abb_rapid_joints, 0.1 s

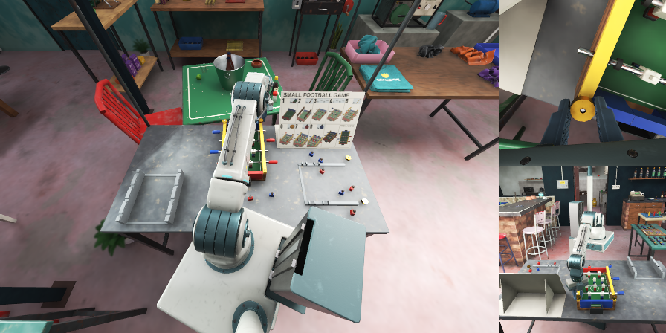R joints 77 69 -3 51 3 60 141, 200 -677 99, 1 0 -100, 65 76 1, 27. Torso joints 593. Base. Head -67 56. Camera -49 84 812, 22 -51 -83, -92 -39 0
MoveAbsJ [77.3,69.1,-2.8,50.7,3.4,60.3,140.6], vmax, fine, tool0;
g_MoveTo 27.0;
Set_torso [592.9];
Set_base [0.0,0.0,0.0];
Set_head [-67.3,56.1];

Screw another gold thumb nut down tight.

MoveAbsJ [76.1,69.4,-5.9,50.3,6.7,60.7,163.0], vmax, fine, tool0;
g_MoveTo 15.2;
Set_head [-67.2,56.0];
